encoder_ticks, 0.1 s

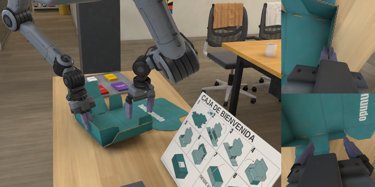R joints 21 21 -64 88 -62 -56 40, 298 -45 112, 1 9 -100, 99 -13 0, 94. L joints -2 40 -72 97 -13 -36 -12, 137 89 47, 6 -36 -93, -98 14 -11, 7. Torso joints 674. Base. Camera -457 -859 706, 62 66 -42, 74 -68 2
2282,2290,1325,3049,1337,1407,2507,94,2025,2499,1224,3153,1904,1636,1915,7,674,0,0,2048

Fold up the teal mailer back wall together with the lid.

2312,2276,1313,2966,1395,1451,2436,94,2027,2491,1225,3136,1899,1643,1917,0,673,0,0,2048
